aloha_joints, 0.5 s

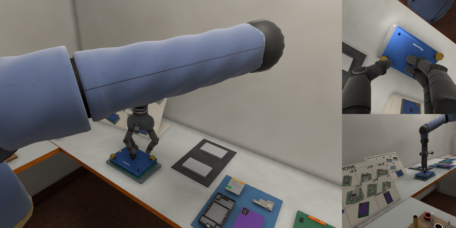R joints 100 40 -114 121 -71 -3 63, 629 -191 96, 0 0 -100, -27 96 0, 36, tips 0 -30 177, 15 29 178, -15 28 178. Torso joints 731. Base. Camera -60 -608 695, 82 34 -47, 40 -91 4
[1.745, 0.706, -1.997, 2.109, -1.243, -0.050, 1.093, 0.24, 0.000, -0.030, 0.177, 0.015, 0.029, 0.178, -0.015, 0.028, 0.178, 0.731, 0.000, 0.000, 0.000]

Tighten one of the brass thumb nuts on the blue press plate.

[1.766, 0.581, -2.017, 2.148, -1.209, -0.042, 0.243, 0.24, 0.000, -0.030, 0.176, 0.015, 0.029, 0.178, -0.015, 0.028, 0.178, 0.731, 0.000, 0.000, 0.000]
